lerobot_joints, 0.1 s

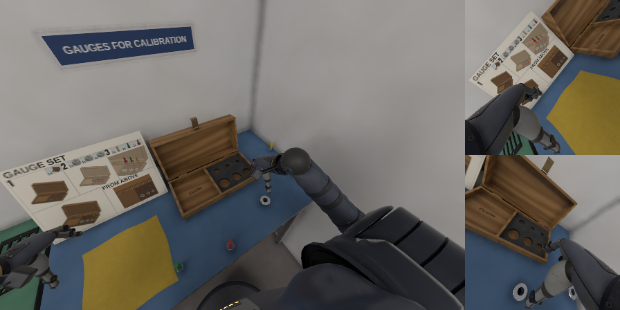R joints -4 39 5 140 30 -95 29, 402 -300 152, 0 0 -100, 100 -6 0, 96, tips 15 -12 123, 24 105 124, 6 106 125, -11 40 76, -21 38 79. L joints -3 39 14 132 46 -89 5, 420 320 153, 0 0 -100, -97 24 0, 96, tips 15 12 123, 21 -106 124, 4 -106 125, -13 -107 122, -28 -104 102. Torso joints 790. Base. Camera 123 -37 645, 64 -32 -70, -45 -89 0
{"right_j1.pos": -4.1, "right_j2.pos": 39.2, "right_j3.pos": 5.4, "right_j4.pos": 140.3, "right_j5.pos": 30.5, "right_j6.pos": -94.6, "right_j7.pos": 28.6, "right_grip.pos": 100, "right_thumb_x.pos": 15.0, "right_thumb_y.pos": -12.2, "right_thumb_z.pos": 123.0, "right_index_x.pos": 23.7, "right_index_y.pos": 105.4, "right_index_z.pos": 124.3, "right_middle_x.pos": 6.0, "right_middle_y.pos": 106.3, "right_middle_z.pos": 125.3, "right_ring_x.pos": -10.5, "right_ring_y.pos": 40.1, "right_ring_z.pos": 76.4, "right_little_x.pos": -21.4, "right_little_y.pos": 38.3, "right_little_z.pos": 78.7, "left_j1.pos": -3.3, "left_j2.pos": 38.9, "left_j3.pos": 13.6, "left_j4.pos": 132.1, "left_j5.pos": 46.2, "left_j6.pos": -89.1, "left_j7.pos": 5.4, "left_grip.pos": 100, "left_thumb_x.pos": 15.1, "left_thumb_y.pos": 12.0, "left_thumb_z.pos": 123.1, "left_index_x.pos": 21.1, "left_index_y.pos": -105.7, "left_index_z.pos": 124.2, "left_middle_x.pos": 4.0, "left_middle_y.pos": -106.2, "left_middle_z.pos": 125.3, "left_ring_x.pos": -12.5, "left_ring_y.pos": -106.9, "left_ring_z.pos": 121.6, "left_little_x.pos": -28.1, "left_little_y.pos": -104.4, "left_little_z.pos": 102.2, "t1.pos": 790.0, "forward.pos": 0.0, "left.pos": 0.0, "turn_left.pos": 0.0}

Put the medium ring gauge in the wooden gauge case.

{"right_j1.pos": -4.1, "right_j2.pos": 39.2, "right_j3.pos": 5.4, "right_j4.pos": 140.3, "right_j5.pos": 30.5, "right_j6.pos": -94.6, "right_j7.pos": 28.6, "right_grip.pos": 100, "right_thumb_x.pos": 14.9, "right_thumb_y.pos": -12.0, "right_thumb_z.pos": 123.1, "right_index_x.pos": 23.1, "right_index_y.pos": 105.7, "right_index_z.pos": 124.2, "right_middle_x.pos": 6.0, "right_middle_y.pos": 106.3, "right_middle_z.pos": 125.3, "right_ring_x.pos": -10.6, "right_ring_y.pos": 40.2, "right_ring_z.pos": 67.3, "right_little_x.pos": -21.4, "right_little_y.pos": 39.0, "right_little_z.pos": 61.2, "left_j1.pos": -3.3, "left_j2.pos": 38.9, "left_j3.pos": 13.6, "left_j4.pos": 132.1, "left_j5.pos": 46.2, "left_j6.pos": -89.1, "left_j7.pos": 5.4, "left_grip.pos": 100, "left_thumb_x.pos": 15.1, "left_thumb_y.pos": 12.0, "left_thumb_z.pos": 123.1, "left_index_x.pos": 21.1, "left_index_y.pos": -105.7, "left_index_z.pos": 124.2, "left_middle_x.pos": 4.0, "left_middle_y.pos": -106.2, "left_middle_z.pos": 125.3, "left_ring_x.pos": -12.5, "left_ring_y.pos": -106.9, "left_ring_z.pos": 121.6, "left_little_x.pos": -28.1, "left_little_y.pos": -104.4, "left_little_z.pos": 102.2, "t1.pos": 790.0, "forward.pos": 0.0, "left.pos": 0.0, "turn_left.pos": 0.0}
